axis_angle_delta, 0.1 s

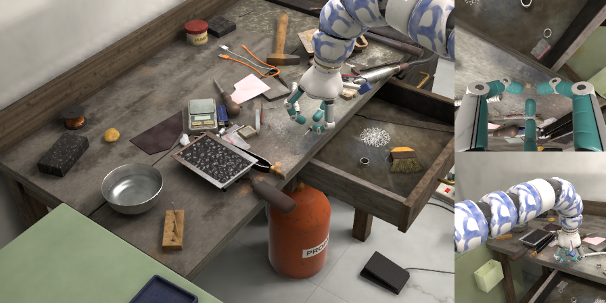R 934 -451 19, 13 12 -98, -2 99 12, 26, tips 0 -21 132, 18 11 132, -18 11 132. Camera 412 464 837, 49 -58 -65, -79 -61 -5

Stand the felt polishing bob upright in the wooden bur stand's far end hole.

position: 0.2 -0.2 -0.2; rotation: -0.80 -0.58 -0.15 0.5; gripper: 2.6; thumb: 0.0 0.0 0.0; index: 0.0 0.0 0.0; middle: -0.1 0.0 0.0
